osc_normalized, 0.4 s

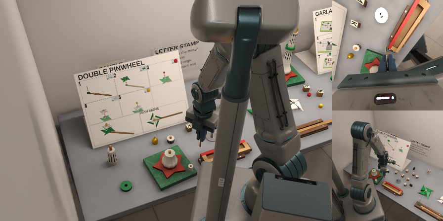R 286 239 123, 0 0 -100, -37 -93 0, 5. Camera -605 160 1116, 70 16 -70, 22 -98 -1

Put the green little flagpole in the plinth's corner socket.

[-0.394, 0.113, -0.017, -0.003, -0.001, -0.640, 1.00]
